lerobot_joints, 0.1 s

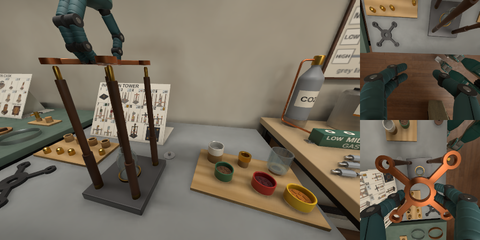R joints 106 49 -73 81 -75 99 111, 504 -126 1099, -2 -1 -100, -58 82 1, 58, tips 0 -39 145, 12 36 146, -12 36 146. L joints 106 47 -78 85 -76 92 -84, 499 99 1062, 1 1 -100, -81 -59 -1, 51, tips 0 35 146, 12 -34 147, -12 -33 147. Torso joints 483. Base. Head -41 23. Camera 178 -61 1075, 70 -60 -39, -65 -76 0
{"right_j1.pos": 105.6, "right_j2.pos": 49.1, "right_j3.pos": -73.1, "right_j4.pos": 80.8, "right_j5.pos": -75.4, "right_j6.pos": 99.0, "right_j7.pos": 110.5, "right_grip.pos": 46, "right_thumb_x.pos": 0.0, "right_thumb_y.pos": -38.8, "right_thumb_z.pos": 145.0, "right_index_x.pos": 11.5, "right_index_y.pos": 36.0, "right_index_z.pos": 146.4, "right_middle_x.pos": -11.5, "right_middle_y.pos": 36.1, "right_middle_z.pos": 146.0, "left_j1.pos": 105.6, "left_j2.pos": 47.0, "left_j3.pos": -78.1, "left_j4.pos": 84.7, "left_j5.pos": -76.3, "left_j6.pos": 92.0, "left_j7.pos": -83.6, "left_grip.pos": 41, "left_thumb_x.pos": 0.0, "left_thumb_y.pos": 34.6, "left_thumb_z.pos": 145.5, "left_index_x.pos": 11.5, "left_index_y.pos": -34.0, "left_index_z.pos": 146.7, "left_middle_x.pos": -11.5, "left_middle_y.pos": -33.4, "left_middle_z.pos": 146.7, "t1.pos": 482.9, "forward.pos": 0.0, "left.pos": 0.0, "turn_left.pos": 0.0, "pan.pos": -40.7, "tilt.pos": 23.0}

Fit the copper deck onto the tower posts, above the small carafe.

{"right_j1.pos": 104.3, "right_j2.pos": 49.6, "right_j3.pos": -73.2, "right_j4.pos": 81.9, "right_j5.pos": -75.6, "right_j6.pos": 97.8, "right_j7.pos": 111.1, "right_grip.pos": 34, "right_thumb_x.pos": 0.0, "right_thumb_y.pos": -13.3, "right_thumb_z.pos": 139.1, "right_index_x.pos": 11.5, "right_index_y.pos": 15.3, "right_index_z.pos": 142.4, "right_middle_x.pos": -11.5, "right_middle_y.pos": 16.6, "right_middle_z.pos": 142.1, "left_j1.pos": 105.5, "left_j2.pos": 47.0, "left_j3.pos": -78.1, "left_j4.pos": 84.7, "left_j5.pos": -76.3, "left_j6.pos": 92.0, "left_j7.pos": -83.6, "left_grip.pos": 41, "left_thumb_x.pos": 0.0, "left_thumb_y.pos": 34.7, "left_thumb_z.pos": 145.6, "left_index_x.pos": 11.5, "left_index_y.pos": -33.4, "left_index_z.pos": 146.7, "left_middle_x.pos": -11.5, "left_middle_y.pos": -33.6, "left_middle_z.pos": 146.7, "t1.pos": 483.0, "forward.pos": 0.1, "left.pos": 0.1, "turn_left.pos": 0.0, "pan.pos": -40.7, "tilt.pos": 23.0}
